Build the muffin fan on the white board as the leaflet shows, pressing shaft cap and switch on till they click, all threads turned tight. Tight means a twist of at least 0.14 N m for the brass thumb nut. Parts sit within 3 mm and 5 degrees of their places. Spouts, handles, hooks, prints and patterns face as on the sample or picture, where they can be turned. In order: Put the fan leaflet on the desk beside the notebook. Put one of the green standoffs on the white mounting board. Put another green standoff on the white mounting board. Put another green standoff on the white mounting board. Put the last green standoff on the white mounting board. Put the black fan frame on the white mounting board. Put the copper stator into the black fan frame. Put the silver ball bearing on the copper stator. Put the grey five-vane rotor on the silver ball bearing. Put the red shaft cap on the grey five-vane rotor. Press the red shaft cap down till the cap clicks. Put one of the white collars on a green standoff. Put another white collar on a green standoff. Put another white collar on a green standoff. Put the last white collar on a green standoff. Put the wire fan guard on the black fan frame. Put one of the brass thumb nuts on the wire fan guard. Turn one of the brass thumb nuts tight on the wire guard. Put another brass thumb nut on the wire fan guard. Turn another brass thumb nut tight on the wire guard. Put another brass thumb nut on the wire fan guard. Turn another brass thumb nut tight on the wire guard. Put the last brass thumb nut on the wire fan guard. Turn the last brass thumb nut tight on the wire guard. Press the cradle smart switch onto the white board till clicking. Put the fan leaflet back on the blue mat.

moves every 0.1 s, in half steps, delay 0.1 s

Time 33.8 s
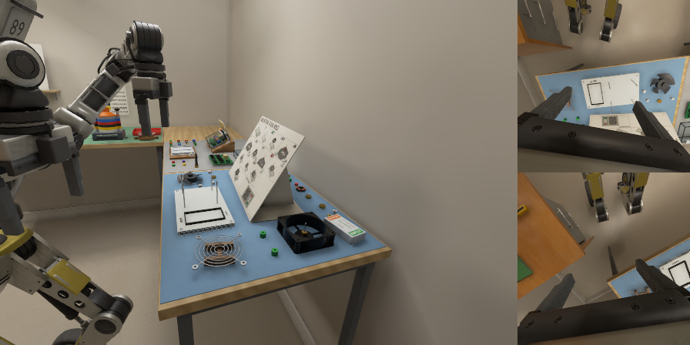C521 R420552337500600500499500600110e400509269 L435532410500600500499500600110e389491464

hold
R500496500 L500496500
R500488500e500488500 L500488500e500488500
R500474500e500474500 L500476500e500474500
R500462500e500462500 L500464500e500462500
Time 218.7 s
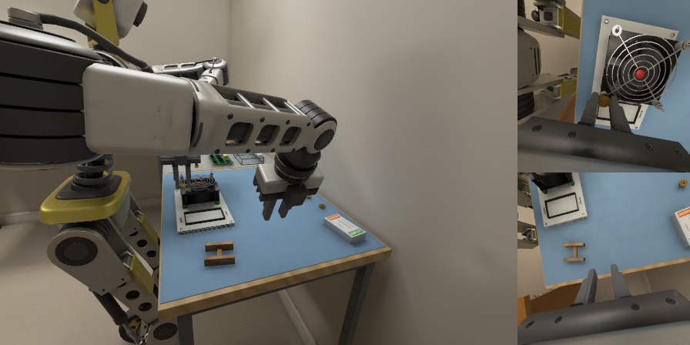C521 R513563360485591538593501536026e465503296 L447577419500600500598500520020e462492482

L500500500500524500500
L500500500500504500500
hold
L500500500500500500510
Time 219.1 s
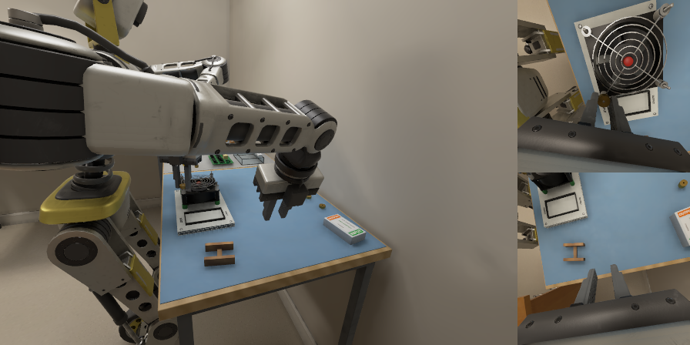C521 R513563360485591538593501536026e465503296 L447577419500600500600500490020e462491482

L502500499500500500507
hold
hold
L498500501500492500500
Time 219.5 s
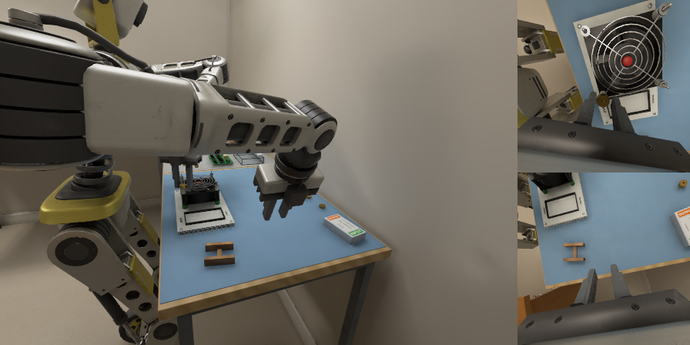C521 R513563360485591538593501536026e465503296 L447577419500600500600500490027e462491482

L498500501500454500500
L500500500500412500500
L500500500500390500500
L500500500500386500500
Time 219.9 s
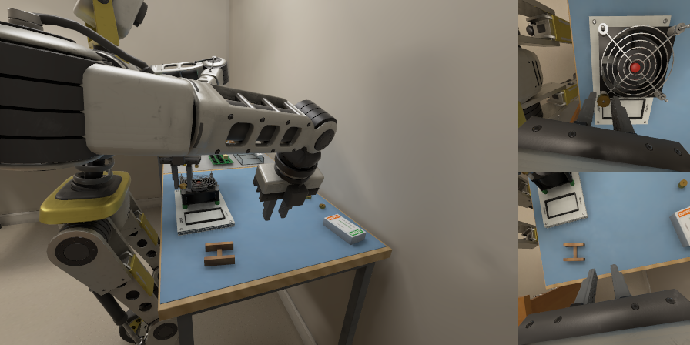C521 R513563360485591538593501536026e465503296 L447577419500600500595500533027e462492483

L500500500500386500500
L500500500500388500500
L500500500500388500500
L500500500500386500500e500508504
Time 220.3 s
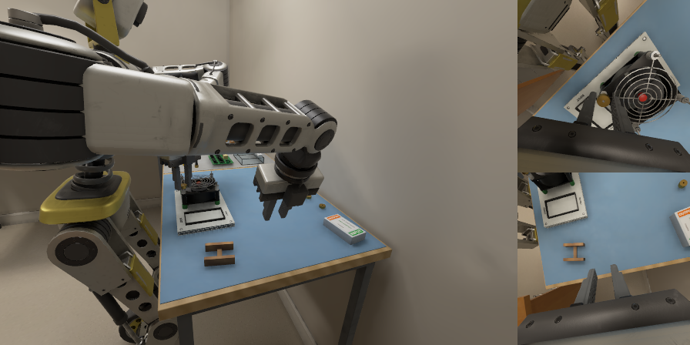C521 R513563360485591538593501536026e465503296 L447577419500600500540500592027e462495484

L500500500500386500500
L500500500500386500500
L500500500500386500500
L500500500500388500500
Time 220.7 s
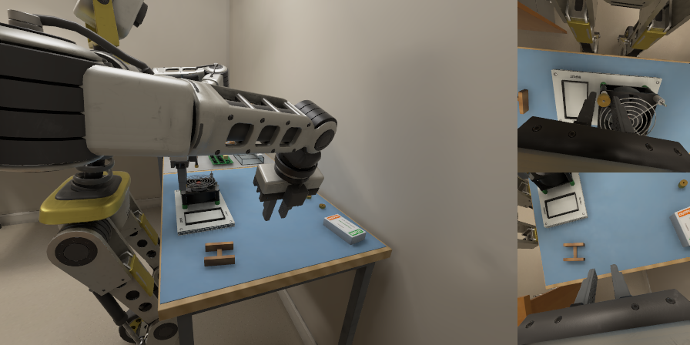C521 R513563360485591538593501536026e465503296 L447577419500600500458500591027e462498485

L500500500500388500500
L500500500500386500500
L500500500500386500500e499514503
L500500500500386500500
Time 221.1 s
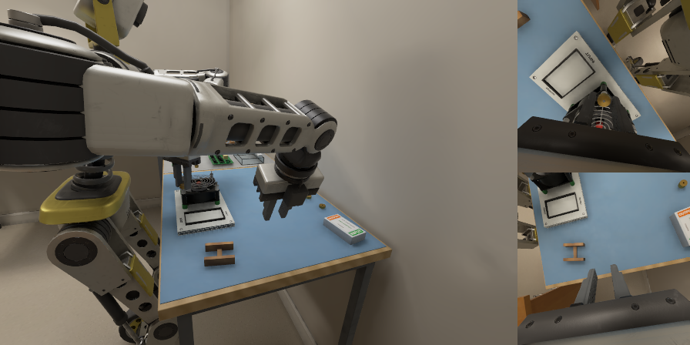C521 R513563360485591538593501536026e465503296 L447577419500600500408500540027e462501486

L500500500500386500500
L500502500500388500500
L500500500500388500500e498516501
L500500500500386500500
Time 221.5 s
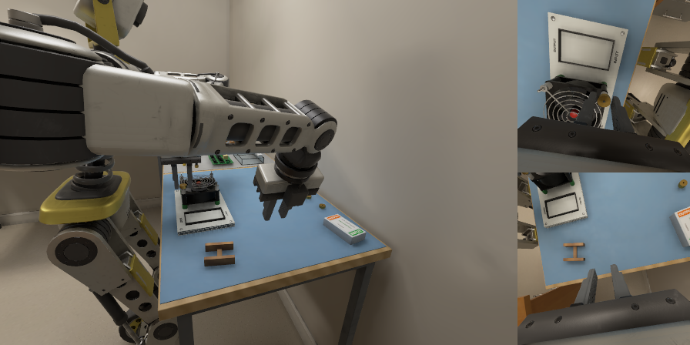C521 R513563360485591538593501536026e465504296 L447577419500600500413500450027e462505488

L500500500500386500500
L500500500501386502500
L500500500500386500500
L500500500502388499500e498516501
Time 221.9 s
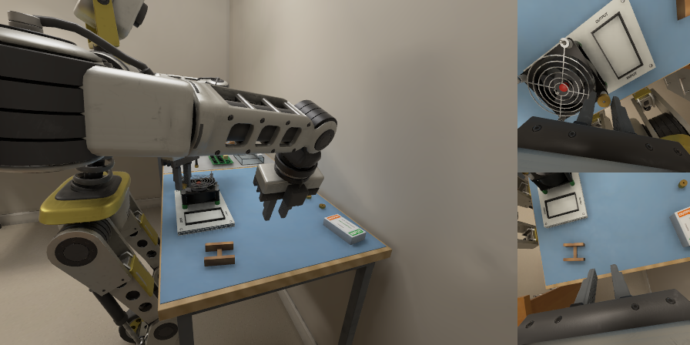C521 R513563360485591538593501536026e465504296 L447577419500600500469499405027e461509489

L500500500500388500500
L499500498500386500500
L500502500500386500500
L500500500500394500500
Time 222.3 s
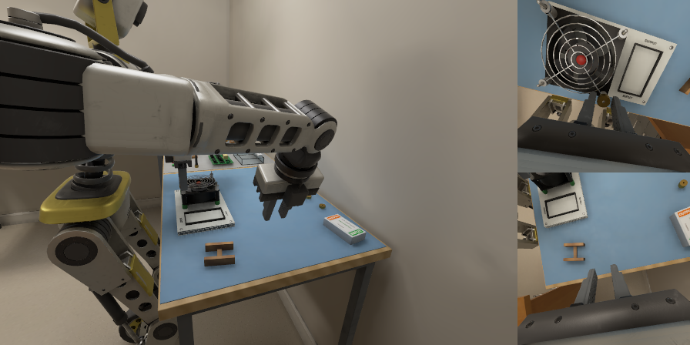C521 R513563360485591538593501536026e465503296 L447577419500600500549500413027e460513489

L500500500500432500500
hold
hold
L500500500500500500472
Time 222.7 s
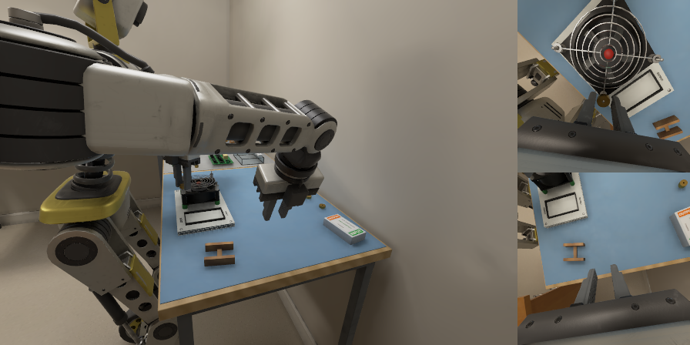C521 R513563360485591538593501536026e465503296 L447577419500600500585500448027e460517490

hold
hold
hold
L500500500500508500500
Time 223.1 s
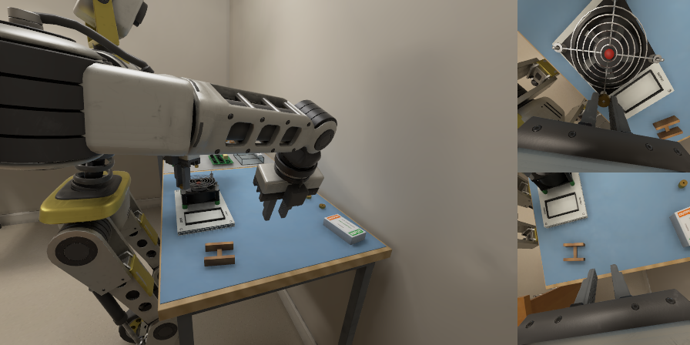C521 R513563360485591538593501536026e465503296 L447577419500600500586500448019e460517490

L500500500500548500500e505482496
L500500500500588500500
L500500500500608500500
L500500500500614500500
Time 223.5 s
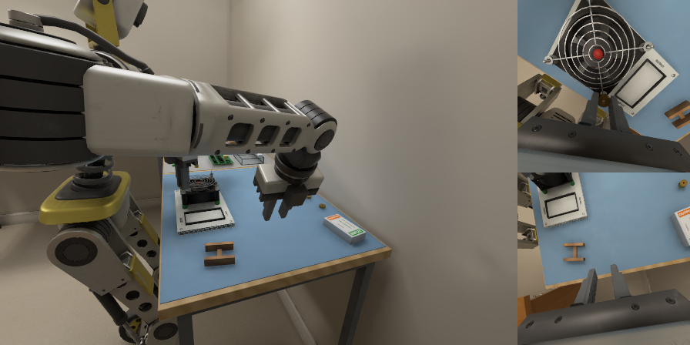C521 R513563360485591538593501536026e465504296 L447577419500600500564500423019e460514490

L500500500500614500500
L500500500500614500500
L500500500500614500500e504474494
L500500500500612500500
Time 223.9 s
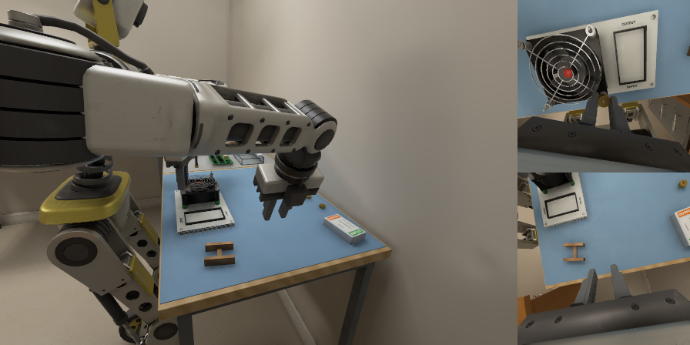C521 R513563360485591538593501536026e465503296 L447577419500600500476500403019e461508488

L500500500500612500500
L500500500500614500500
L500500500500614500500
L500500500500614500500
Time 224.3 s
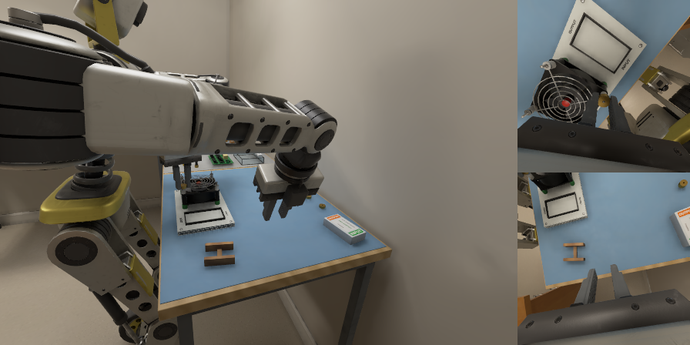C521 R513563360485591538593501536026e465503296 L447577419500600500418500443019e462505487

L500500500500614500500
L500500500500614500500
L500500500500614500500e501476493
L500500500500614500500
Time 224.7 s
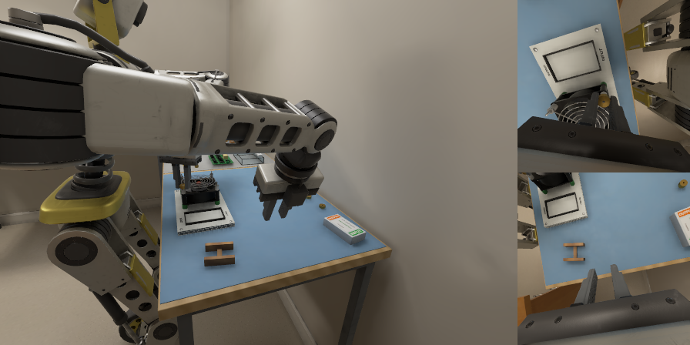C521 R513563360485591538593501536026e465503296 L447578419500600500403500523019e462501486

L500500500500612500500
L500500500500612500500
L500500500500614500500
L500500500500614500500
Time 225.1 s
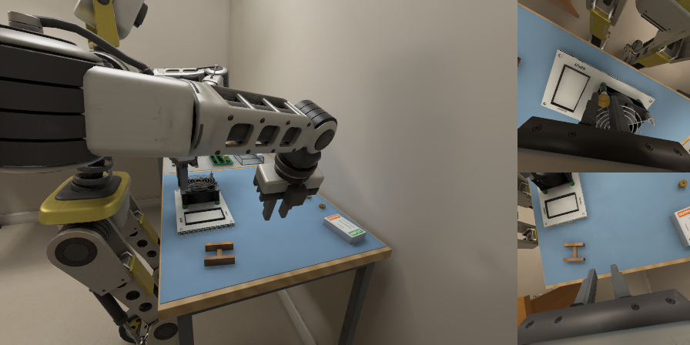C521 R513563360485591538593501536026e465504296 L447578419500600500451500587019e462498485

L500500500500614500500
L502500499500614500500
L502500499500614500500e500482496
L502500499500612500500
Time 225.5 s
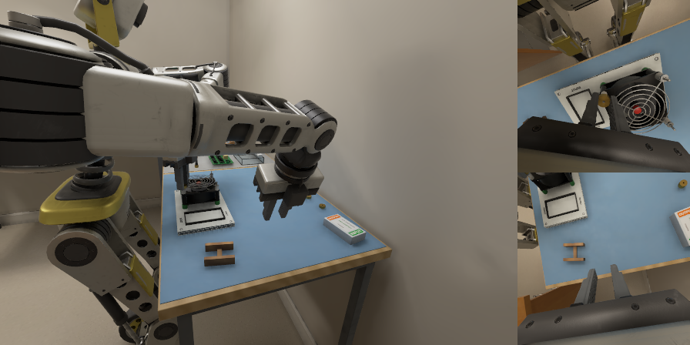C521 R513563360485591538593501536026e465504296 L447578419500600500542500591019e462494483

L502500499500612500500
L500500500500614500500
L500500500500614500500
L500500500500606500500
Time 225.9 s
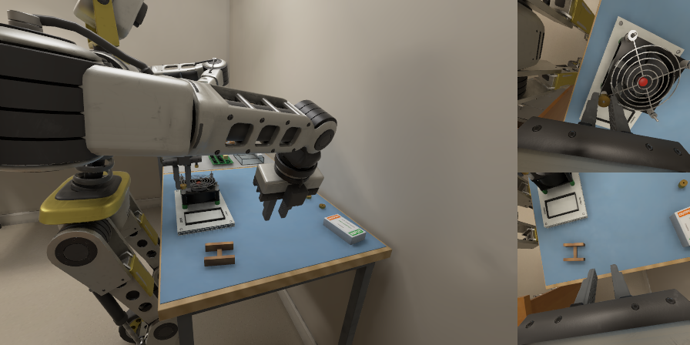C521 R513563360485591538593501536026e465504296 L447578419500600500592500540019e462492483

L500500500500568500500
L500500500500526500500
hold
hold
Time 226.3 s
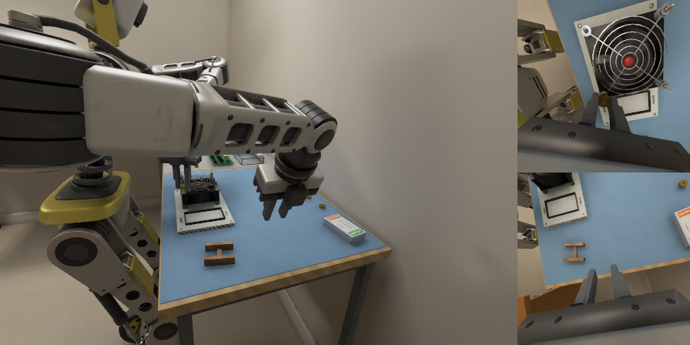C521 R513563360485591538593501536026e465504296 L447578419500600500600500490019e462491482

L500500500500500500510
L500500500500500500509
hold
hold
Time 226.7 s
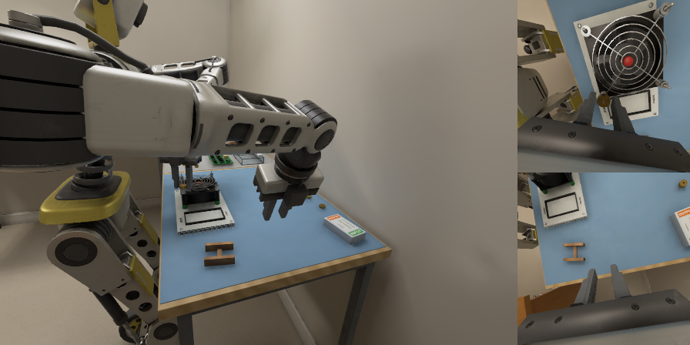C521 R513563360485591538593501536026e465504296 L447578419500600500599500490028e462491482

L500500500500492500500
L500500500500458500500
L500500500500420500500e501502502
L500500500500400500500
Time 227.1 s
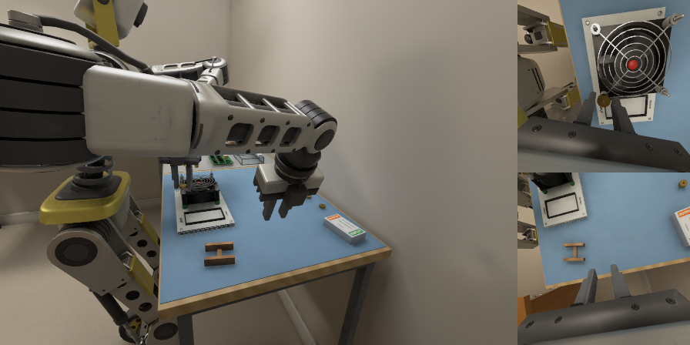C521 R513563360485591538593501536026e465504296 L447578419500600500599500511028e462492482

L500500500500398500500
L502500499500398500500
L502500499500396500500
L500500500500396500500
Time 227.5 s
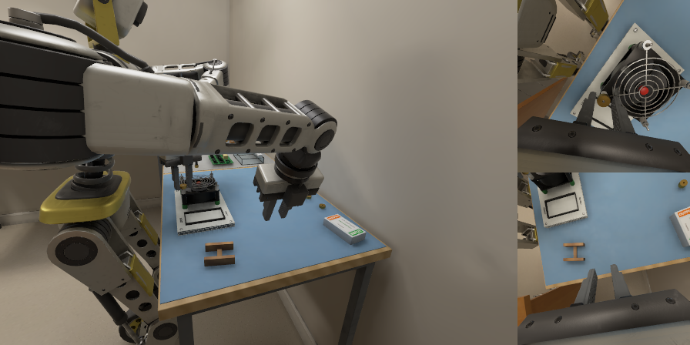C521 R513563360485591538593501536026e465503296 L447578419500600500565500576028e462493483

L500500500500398500500e500506504
L498500501500398500500
L500500500500396500500
L500500500500396500500
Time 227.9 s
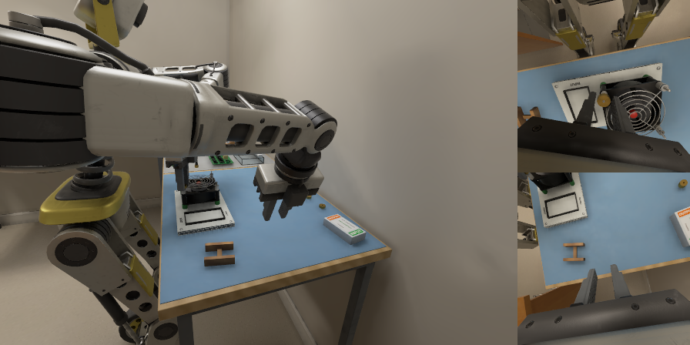C521 R513563360485591538593501536026e465504296 L447578419500600500495500600028e462495484

L500500500500396500500
L500500500500398500500
L500500500500398500500
L500500500500396500500
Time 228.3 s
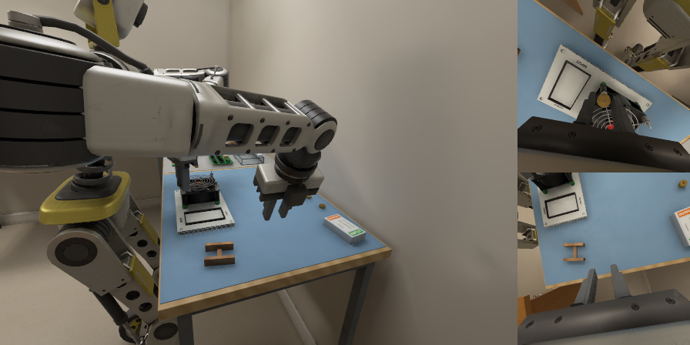C521 R513563360485591538593501536026e465504296 L447578419500600500422500562028e462500486

L500500500500396500500e500508504
L500500500500398500500
L500500500500404500500
L500500500500438500500
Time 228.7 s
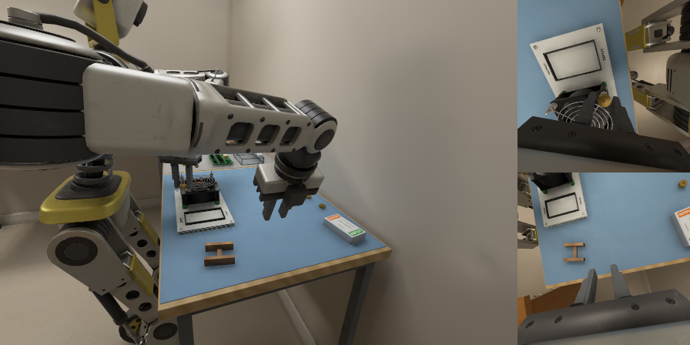C521 R513563360485591538593501536026e465503296 L447578419500600500400500501028e462501486

L500500500
hold
L500500500500500500472
hold
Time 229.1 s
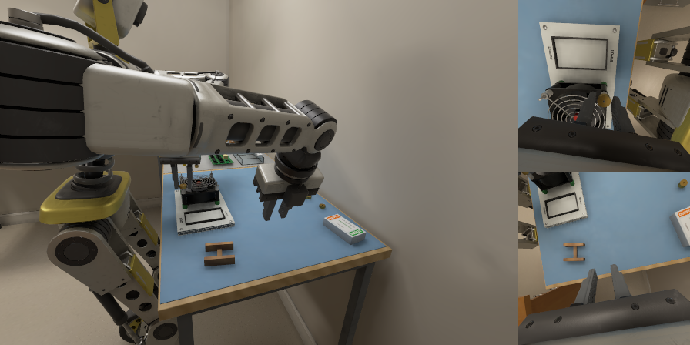C521 R513563360485591538593501536026e465503296 L447578419500600500401500483028e462503487

hold
hold
L500500500500508500500
L500500500500540500500
L500500500500576500500
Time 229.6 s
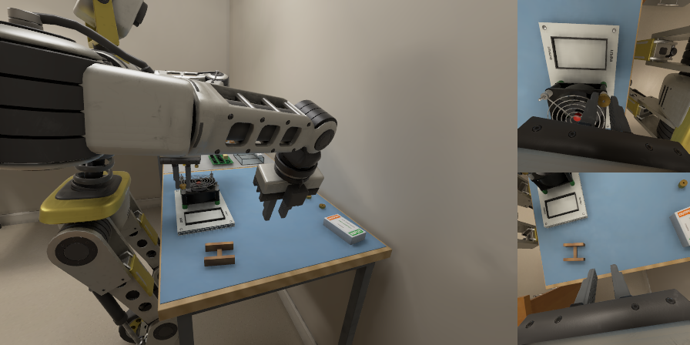C521 R513563360485591538593501536026e465503296 L447578419500600500401500485020e462503487

L500500500500594500500
L500500500500598500500
L500500500500598500500
L500500500500598500500
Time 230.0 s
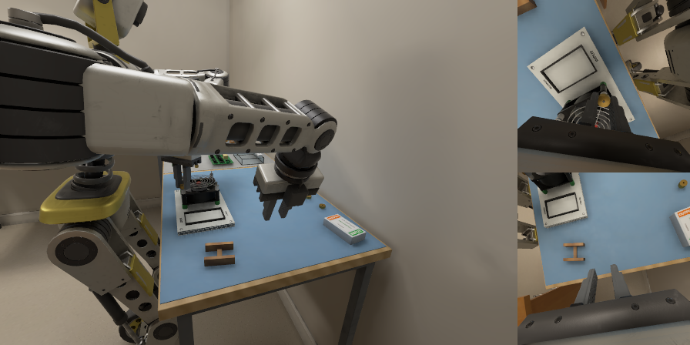C521 R513563360485591538593501536026e465503296 L447578419500600500411500545020e462500486

L500500500500596500500e501484497
L500500500498596501500
L500500500498598501500
L500500500500598500500
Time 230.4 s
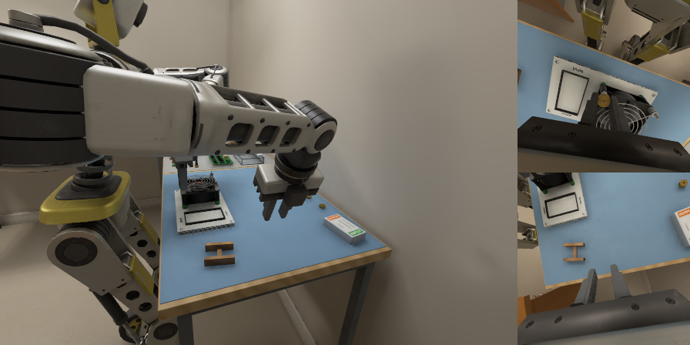C521 R513563360485591538593501536026e465504296 L447578419500600500462500592020e462497485

L500500500499598498500e500482489
L500500500500598500500
L500500500500598500500
L500500500500594500500
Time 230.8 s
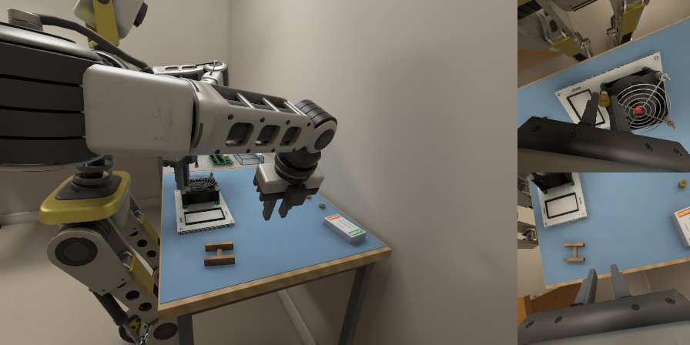C521 R513563360485591538593500536026e465503296 L447578419500600500532500595019e462494483

L500500500500570500500
L500500500500542500500
L500500500500520500500
hold
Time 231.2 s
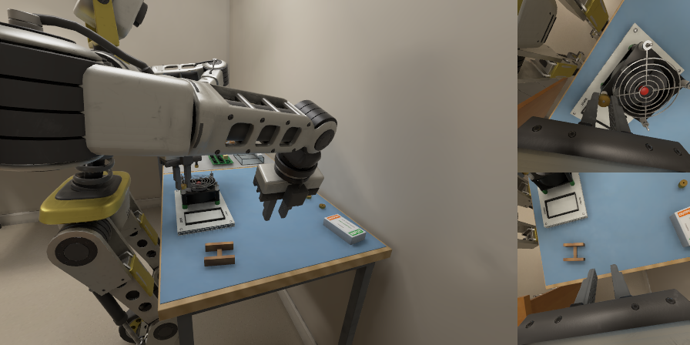C521 R513563360485591538593501536026e465503296 L447578419500600500574500567019e462493483

hold
R511500517499504498512 L500500500500502500512
R524500538499510498500 L501498502
R541508565499520498500 L503486507500500500500
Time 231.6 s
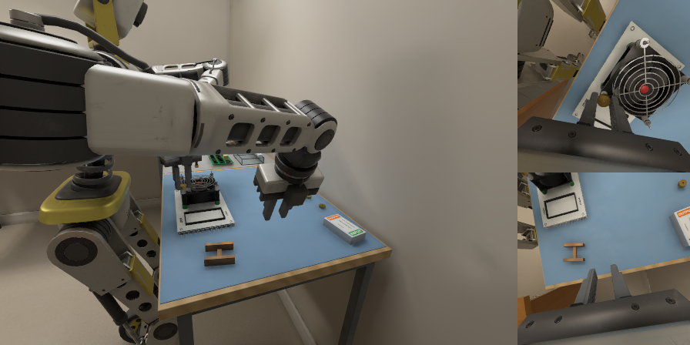C521 R514563362486591538594500535028e466503296 L447578419500600500576500565031e462493483

R553516584499526498500 L507472517500494500500
R557522596502528499500 L519464546501484497500
R560524597504530499500 L530464576501474497500
R561524598503530497500 L532470597500468496500
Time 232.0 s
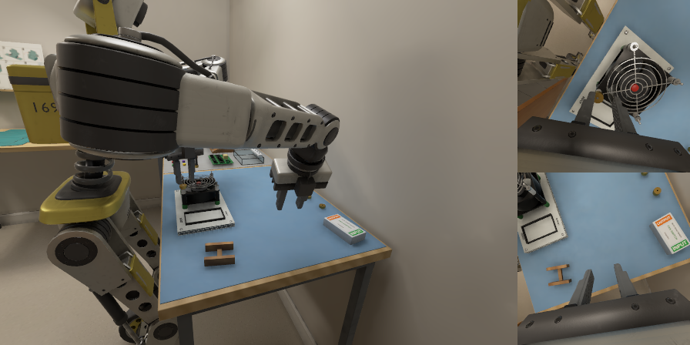C521 R525566378493591540598500518038e479504305 L449573424501600500573499569031e460489489

R561526598503528497500e563492576 L531476606500464496500
R561526598504528499500 L530480608500462496500
R562526596504530499500 L527482610500462496500
R559530595506530498500 L521486612500462496500e407488580
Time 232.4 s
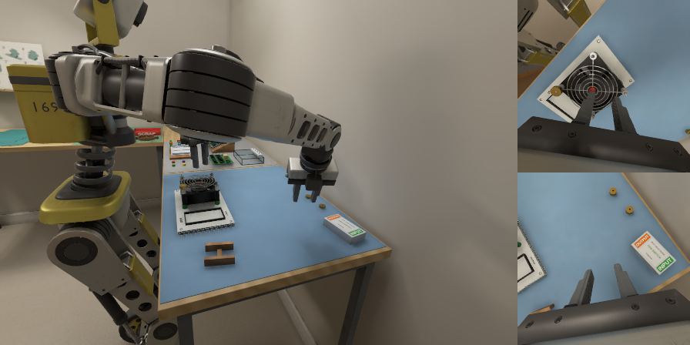C521 R538571399502591542600499498038e492504321 L456567445504600501553498585031e446484511

R559530595506528498500 L517486612502462495500
R561532594506528498500 L512488611500462496500
R561534594508528499500 L510490612500462496500
R557534589508526499500 L505492614500462496500
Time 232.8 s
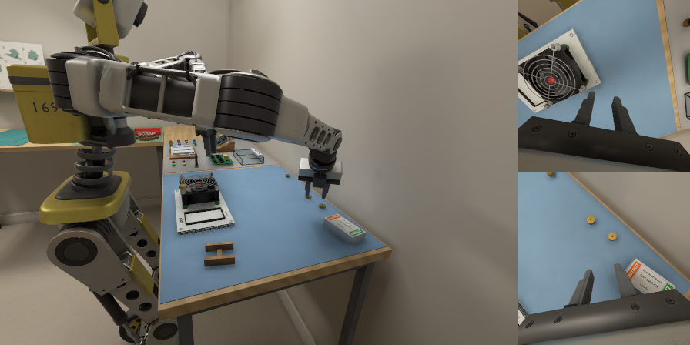C521 R551578419512589544597499477038e500508341 L460564469507600502527496596031e425483528

R551532579506524500500 L500492614500462494500
R535528555504518499500 L495494612500462494500
R522522532504510499500 L492496611500462494500
R511516513 L486498611498462494500
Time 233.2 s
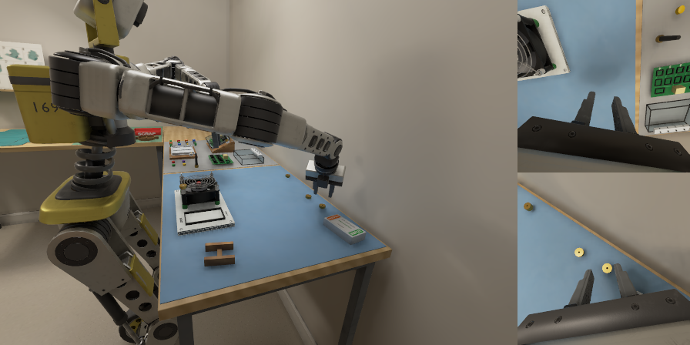C521 R561585435519587546592500461038e502515361 L461562493510599503499497600031e402489537

R506510504501502497500 L483498608498462494500
L482502595499468496500
L484506573500474496500
L488508546501484497500
